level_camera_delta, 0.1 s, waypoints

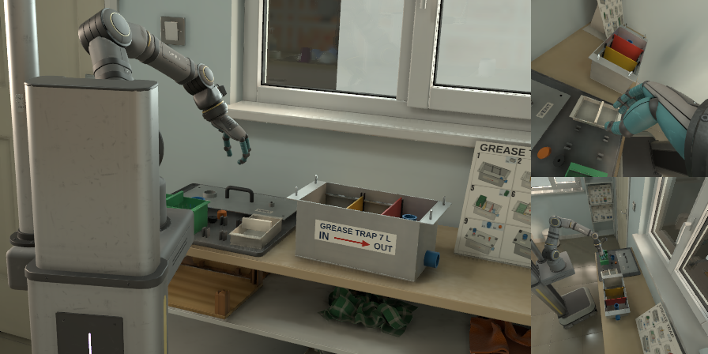R -62 469 1805, 1 93 37, 80 21 -56, 28, tips 13 19 105, 18 60 105, 3 59 106. Base. Camera 692, 1 28 96, 100 -3 0

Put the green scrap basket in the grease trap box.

R439502524484497505499t500500500i500500500m500500500
